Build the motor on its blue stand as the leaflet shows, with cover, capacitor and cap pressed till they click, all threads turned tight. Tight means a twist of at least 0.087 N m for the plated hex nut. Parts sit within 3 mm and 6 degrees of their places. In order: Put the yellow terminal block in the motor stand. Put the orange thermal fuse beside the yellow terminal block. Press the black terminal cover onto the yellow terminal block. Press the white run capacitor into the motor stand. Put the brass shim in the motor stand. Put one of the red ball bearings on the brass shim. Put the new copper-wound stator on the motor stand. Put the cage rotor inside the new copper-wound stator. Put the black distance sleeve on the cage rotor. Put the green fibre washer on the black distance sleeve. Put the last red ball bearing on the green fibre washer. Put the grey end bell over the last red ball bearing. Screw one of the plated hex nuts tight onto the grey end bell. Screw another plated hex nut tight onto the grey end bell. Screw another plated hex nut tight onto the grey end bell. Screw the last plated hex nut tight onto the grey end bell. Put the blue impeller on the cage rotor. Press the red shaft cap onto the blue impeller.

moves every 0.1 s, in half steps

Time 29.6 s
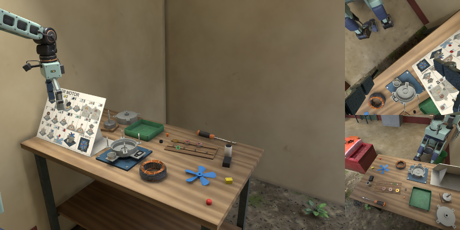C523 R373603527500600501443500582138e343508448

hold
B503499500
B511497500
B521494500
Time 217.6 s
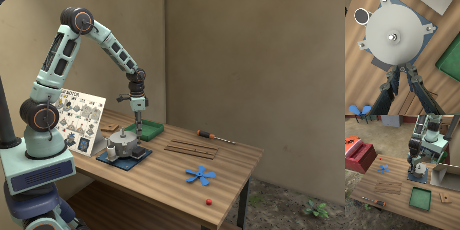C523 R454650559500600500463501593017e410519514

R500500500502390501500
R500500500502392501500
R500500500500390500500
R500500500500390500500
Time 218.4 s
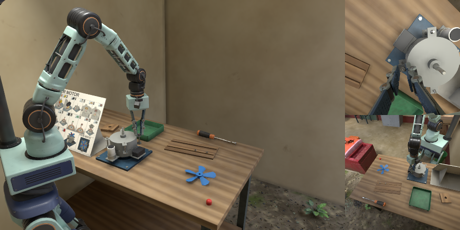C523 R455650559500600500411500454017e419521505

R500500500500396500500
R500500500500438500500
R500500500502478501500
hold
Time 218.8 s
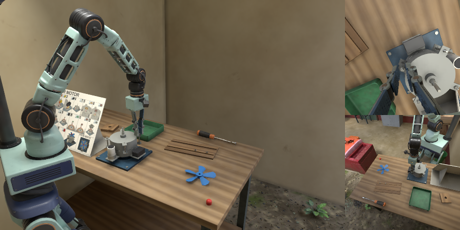C523 R454650559500600500436500423017e422521503

R500500500500502500490
hold
hold
hold
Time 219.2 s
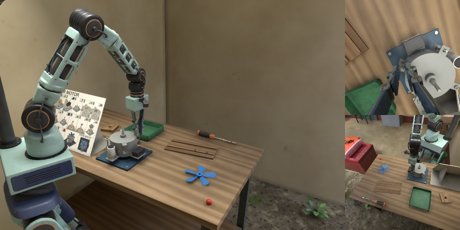C523 R455650559500600500435500424015e422521503

hold
hold
hold
hold
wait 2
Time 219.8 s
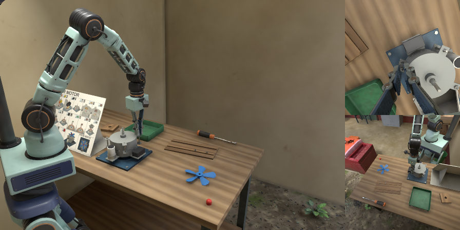C523 R454650559500600500435500424009e422521503

R500500500500546500500
R500500500500592500500
R500500500498610499500
R500500500498610499500
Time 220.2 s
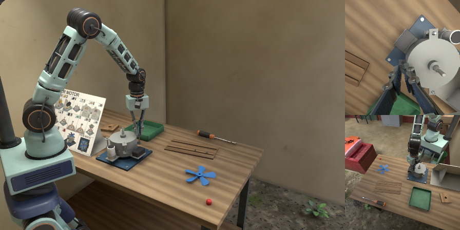C523 R454650559500600500409500459009e419520506

R500500500498610499500
R500500500500608500500
R500500500500608500500
R500500500498610499500
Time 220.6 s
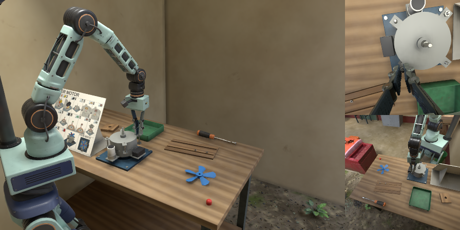C523 R454650559500600500413500550009e414520510

R500500500498610499500
R500500500498610499500
R500500500498608499500
R500500500498612499500
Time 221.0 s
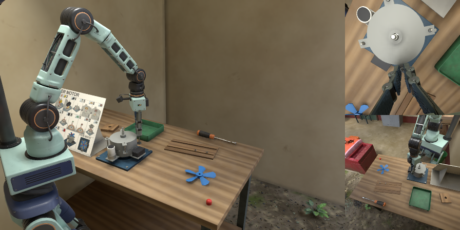C523 R454650559500600500479500598009e410519515

R500500500498610499500
R500500500500608500500
R500500500501608498500
R500500500500610497500e482502514
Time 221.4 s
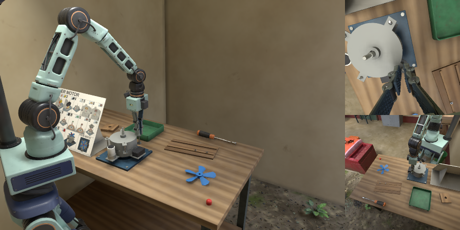C523 R454650559499600500550500587009e405519519

R500500500498610499500
R500500500498610499500
R500500500498610499500
R500500500500602500507
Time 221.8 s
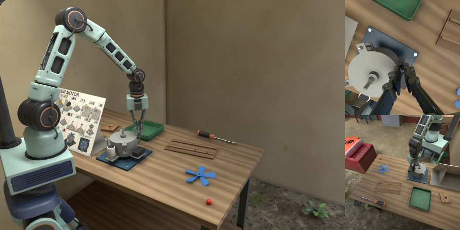C523 R454650559500600500599500511009e401520523

R500500500500564500500
R500500500498522499500
hold
R500500500500492500500
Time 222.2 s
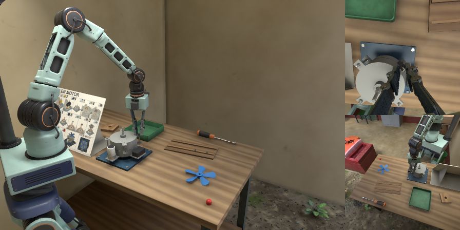C523 R454650559500600500598500482016e400521525

R500500500500452500500
R500500500500410500500
R501500498502392501500
R501500498502390501500
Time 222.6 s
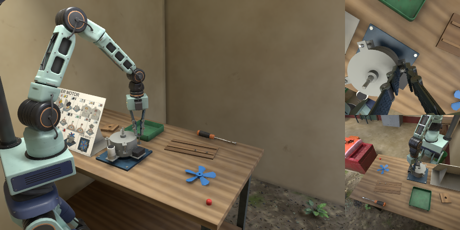C523 R454650559500600500596500527016e403520522

R500500500500390500500
R499500502500390500500
R500500500500390503500
R501500498500390503500
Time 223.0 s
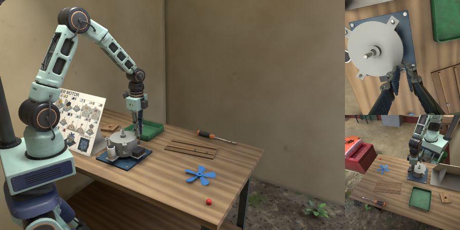C523 R454650559500600500545500589016e407519517

R500500500500390500500
R500500500500392500500
R500500500502390501500
R500500500502390501500
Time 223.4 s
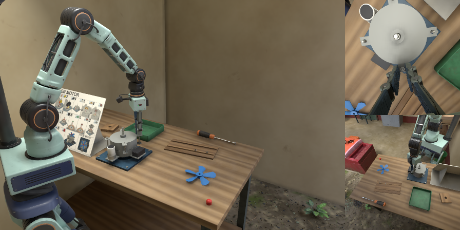C523 R455650559500600500454500589016e411519513

R500500500500390500500
R500500500500388500500
R500500500500392503500
R500500500500390503500
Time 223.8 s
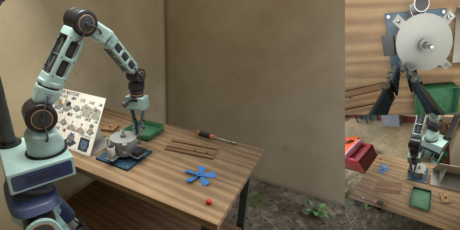C523 R454650559500600500403500526016e415520509

R500500500500388500500
R500500500500390500500
R500500500502392501500
R500502500502398501500
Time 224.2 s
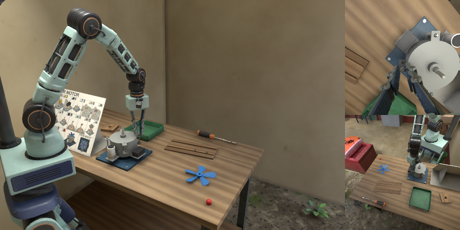C523 R455650559500600500417500445016e420521504

R498502499500436500500
R500500500500476500500
hold
R500500500500502500491
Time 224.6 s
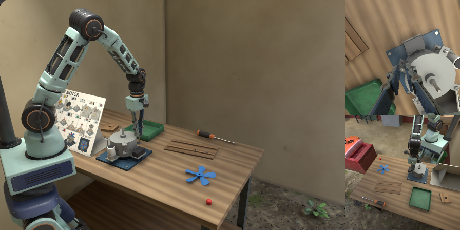C523 R455651559500600500436500423016e422522503

hold
hold
hold
hold
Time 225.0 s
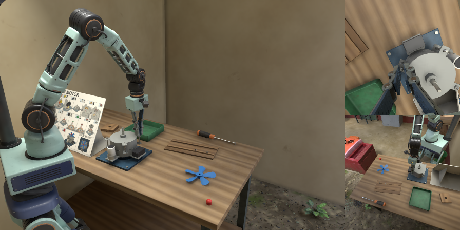C523 R454651559500600500435500424010e422522503

R500500500500500500497
hold
hold
R500500500500546500500
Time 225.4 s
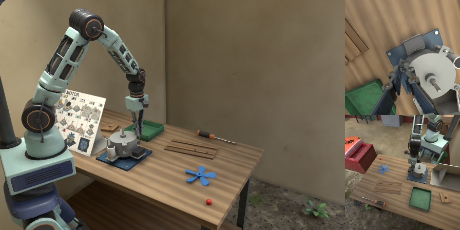C523 R454651559500600500435500424009e422522503

R500500500500592500500
R500500500500608500500
R500500500498612499500
R500500500498612499500
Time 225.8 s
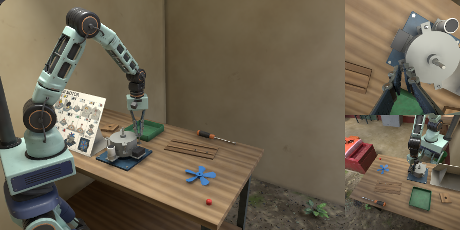C523 R454651559500600500401500490009e417520507

R500500500498610499500
R500500500500610500500
R500500500500610500500
R500500500498610499500
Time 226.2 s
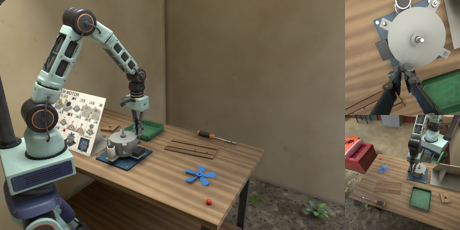C523 R455651559500600500426500567009e413520512

R500500500498610499500
R500500500498610499500e485498514
R500500500498610499500
R500500500498610499500
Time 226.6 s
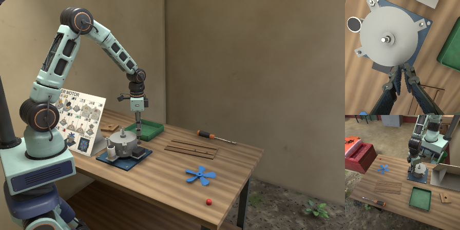C523 R455651559500600500500500600009e409520516

R500500500500608500500
R500500500501610498500
R500500500498612499500
R500500500498610499500
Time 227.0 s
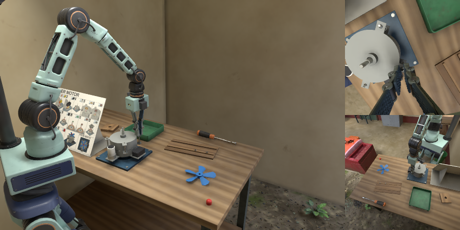C523 R454651559500600500566500575009e405520520

R500500500498610499500
R500500500498608499500
R500498500498602499508
R500498500500564497500
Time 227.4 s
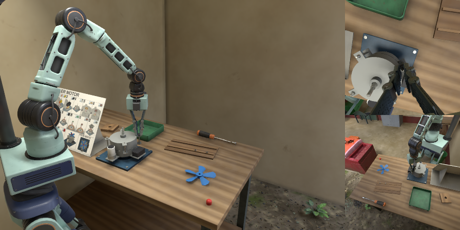C523 R454651559500600500600500492010e401521524

R500500500501524498500
R500502500500504500500
R500500500500490500500
R500500500500452500500
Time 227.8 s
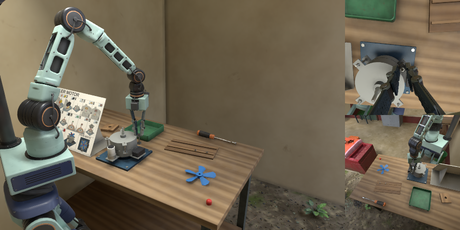C523 R454651559500600500599500484017e400521525

R500500500500412500500
R500500500500394500500
R500500500500390500500
R500500500499388502500
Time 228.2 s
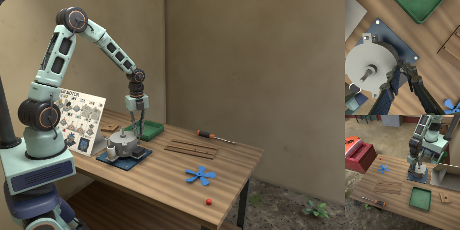C523 R454651559501600500584500555017e404520521

R500500500500390503500
R500500500502390501500
R501500498502388501500
R500500500500388500500
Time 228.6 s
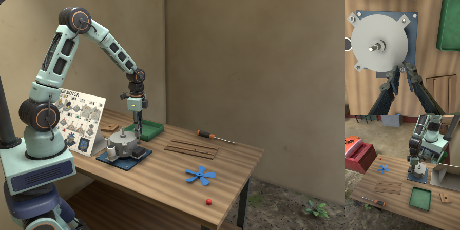C523 R454651559500600500514500599017e408519516

R500500500500392500500
R500500500500390500500
R500500500500392503500
R500500500500390503500
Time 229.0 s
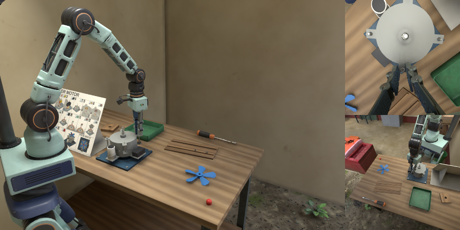C523 R454651559501600500445500584017e412520512

R500500500500388500500
R500500500500390500500
R500500500502390501500
R500500500502390501500
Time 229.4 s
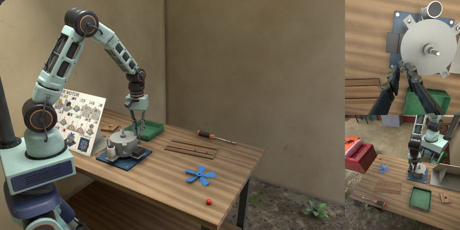C523 R455651559500600500400500504017e417520508

R500500500500390500500
R500500500500390500500
R500500500502400501500
R500500500502438501500
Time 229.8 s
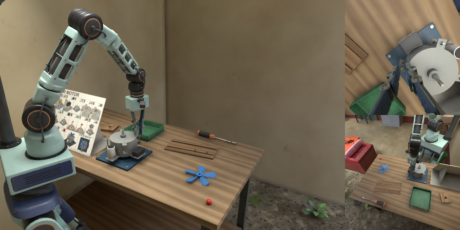C523 R455651559500600500429500430017e421521503

R500500500500480500500
hold
R500500500500500500490
hold
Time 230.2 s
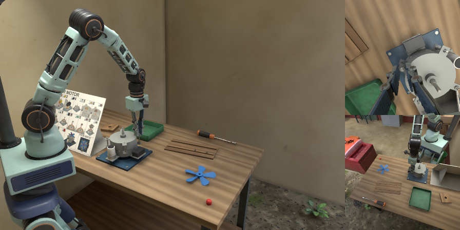C523 R455651559500600500436500423016e422521503

hold
hold
hold
hold
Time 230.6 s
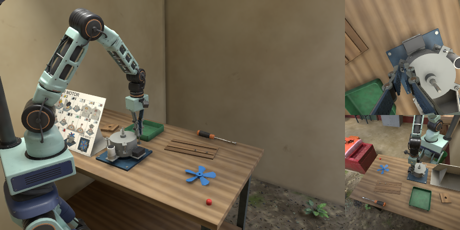C523 R455651559500600500435500424009e422521503

R500500500500546500500
R500500500500594500500
R500500500498610499500
R500500500498608499500
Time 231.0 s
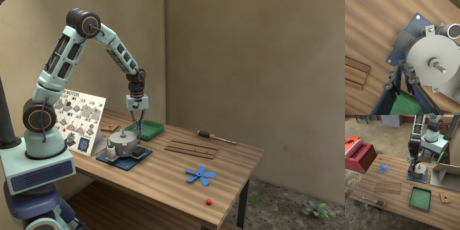C523 R454651559500600500402500479009e418520506

R500500500498610499500
R500500500500610500500
R500500500500610500500
R500500500498610499500
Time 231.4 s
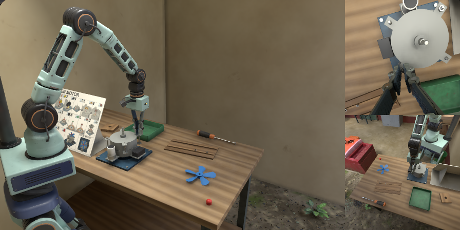C523 R454651559500600500419500558009e414520511

R500500500498610499500
R500500500500610500500
R500500500500610500500e488500514
R500500500498608499500
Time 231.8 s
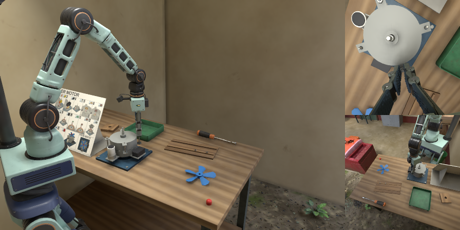C523 R454651559500600500489500599009e410519514

R500500500498610499500
R500500500498612499500
R500500500498610499500
R500500500498608499500
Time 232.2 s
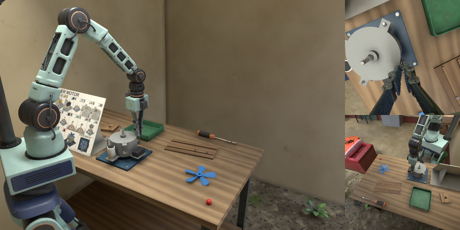C523 R454651559500600500559500581009e406520519

R500500500500608497500
R500500500500608497500
R500500500500608500500
R500500500500604500507
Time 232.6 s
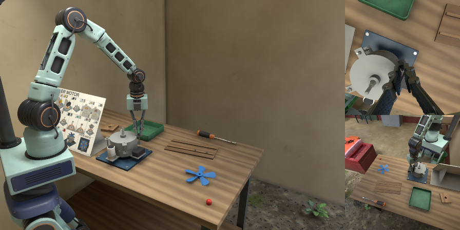C523 R454651559500600500600500501009e402520523

R500500500498564499500
hold
R501500498500502500500
R501500498500492500500
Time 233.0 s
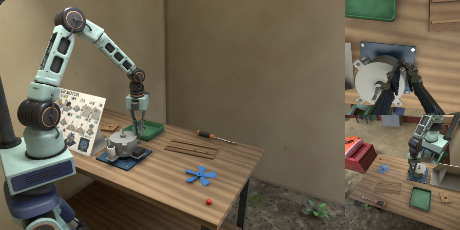C523 R454651559500600500598500482017e400521525

R500500500500452500500
R499500502500412500500
R500500500502394501500
R500500500502390501500
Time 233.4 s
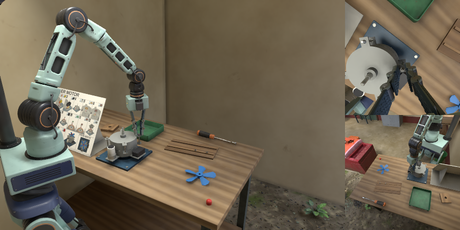C523 R454651559500600500589500546016e403520522

R500500500500390500500
R500500500500390500500
R500500500502390501500
R501500498500392503500
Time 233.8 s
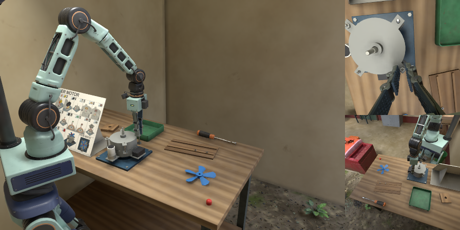C523 R454651559500600500524500597016e407519518

R500500500499390502500
R500500500500390500500
R500500500502390501500
R500500500502392501500
